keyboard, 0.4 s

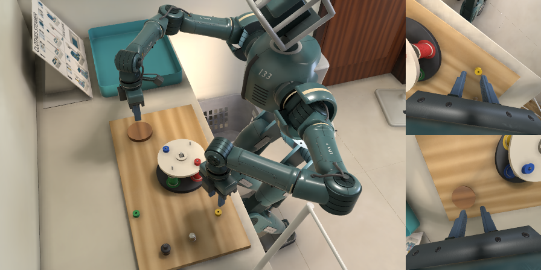R -218 891 918, -1 100 0, 32 0 -95, 31. L 41 961 635, -1 100 0, 62 1 -79, 32. Base. Camera 1045, 0 74 68, 100 0 0

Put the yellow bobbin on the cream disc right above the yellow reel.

L> d6 f25 s12
